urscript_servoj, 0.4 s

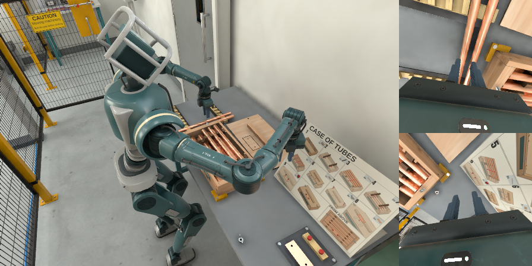R joints 81 60 -76 88 85 -96 -35, 492 -365 183, -1 0 -100, 89 -46 -1, 30. L joints 73 49 -88 113 -105 84 -116, 405 192 79, 0 0 -100, 0 -100 0, 23. Torso joints 391. Base. Camera -55 -860 941, 27 70 -66, 90 -42 -8
servoj([1.4105, 1.0435, -1.3304, 1.5436, 1.4921, -1.6831, -0.6099]) # right
rq_move(185) # right
servoj([1.2777, 0.8639, -1.5446, 1.9728, -1.8263, 1.4620, -2.0239]) # left
rq_move(201) # left
set_torso([0.391])
set_base([0.000, 0.000, 0.0000])

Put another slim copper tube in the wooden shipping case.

servoj([1.1780, 0.8621, -1.5948, 1.9375, -1.9275, 1.3560, -2.0299]) # left
set_base([0.000, 0.000, -0.0002])
